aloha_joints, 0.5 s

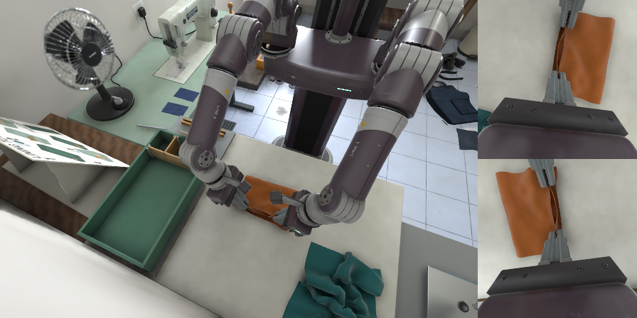R joints 1 53 31 42 -150 -60 -107, 585 -100 32, -3 44 -90, 100 -1 -3, 4. L joints -9 54 30 41 -149 -55 -100, 586 12 33, -1 -43 -90, -100 1 1, 3. Torso joints 705. Base. Camera 814 15 657, -49 -25 -84, -39 92 -4
[-0.152, 0.937, 0.532, 0.715, -2.595, -0.968, -1.745, 0.03, 0.017, 0.926, 0.544, 0.726, -2.609, -1.048, -1.868, 0.04, 0.705, 0.000, 0.000, 0.000]

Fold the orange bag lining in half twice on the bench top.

[-0.153, 0.864, 0.554, 0.760, -2.598, -0.965, -1.743, 0.04, 0.020, 0.809, 0.616, 0.774, -2.598, -1.020, -1.891, 0.05, 0.698, 0.000, 0.000, 0.000]
